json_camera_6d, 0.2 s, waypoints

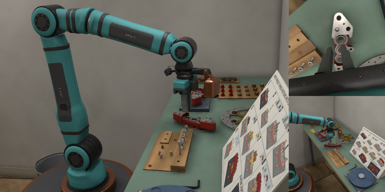R 162 45 1152, 9 94 33, 55 -33 77, 19. Camera 505, -9 -94 -32
{"arm": {"position": [0.162, 0.045, 1.152], "rotation": [-0.832, -0.109, 0.544, 0.547, -0.327, 0.770], "gripper": 0.019}}

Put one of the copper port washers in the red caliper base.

{"arm": {"position": [0.133, 0.077, 1.097], "rotation": [-0.914, -0.048, 0.403, 0.396, -0.331, 0.857], "gripper": 0.019}}
